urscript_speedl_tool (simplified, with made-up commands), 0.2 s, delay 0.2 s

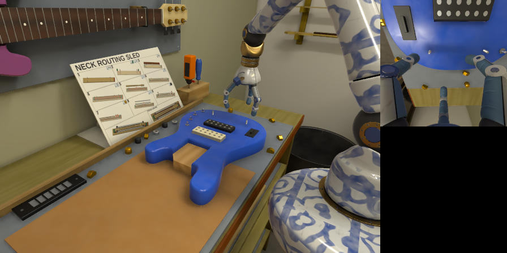R 204 349 863, -2 100 2, -45 -2 89, 98, tips 0 -61 147, 48 28 147, -47 28 147. Base. Camera 459, 1 45 89, 100 -3 0

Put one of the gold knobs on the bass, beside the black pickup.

speedl(in_tool([-0.015, 0.230, 0.023, 0.05, -0.03, 1.21]), a=5)
rq_move(133)
set_thumb([0.000, 0.026, 0.000])
set_index([-0.029, -0.017, 0.000])
set_middle([0.029, -0.018, 0.000])
set_base([0.000, 0.000, 0.00])
